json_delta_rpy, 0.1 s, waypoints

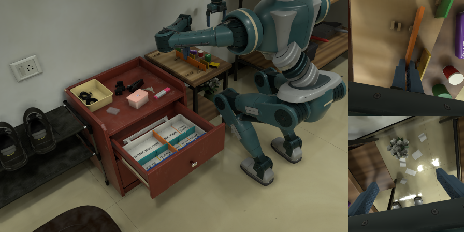R 604 -130 598, -1 0 -100, -1 -100 0, 110. L 465 200 539, 0 0 -100, 10 -100 0, 4. Base. Camera -805 1071 1386, 66 -40 -64, -56 -83 -7

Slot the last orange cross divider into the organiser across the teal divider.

{"right": {"rotation": {"roll": 0.2, "pitch": -0.3, "yaw": 0.3}}, "left": {"position": {"x": -0.1, "y": 0.0, "z": 2.6}, "rotation": {"roll": -0.3, "pitch": -0.1, "yaw": 0.2}, "grip": 0.00}, "base": {"forward": -0.4, "left": 0.0, "turn_left": 0.0}}
